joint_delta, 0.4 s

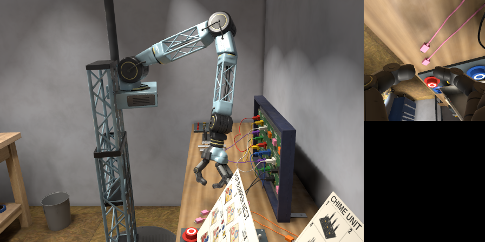R joints 16 64 -31 117 49 11 -42, 375 -435 120, -24 -24 -94, 77 -63 -4, 30, tips 0 -27 158, 30 125 157, 0 25 160, -30 125 157. Torso joints 810. Base. Camera 186 -1568 753, 7 96 -28, 100 -9 -5

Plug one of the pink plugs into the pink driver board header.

R475613480425479515765501t500500500i500500500m500500500r500500500 T501 B500500500
